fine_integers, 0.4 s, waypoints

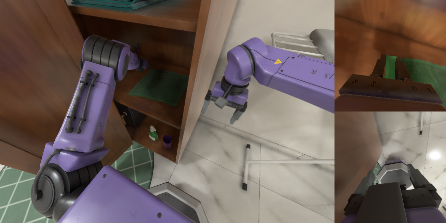R 458 0 672, 0 0 -100, 0 -100 0, 94. L 729 509 612, 84 13 -53, 15 -99 0, 30. Camera 119 36 1019, 57 30 -76, 47 -88 0
45754,-8,67165,31416,1,-6,9400,72919,50912,61215,-26750,-2086,-14848,2982

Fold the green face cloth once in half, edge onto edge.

45750,-9,67169,31416,2,-3,9400,76557,51814,57665,-26496,-2774,-14682,2982
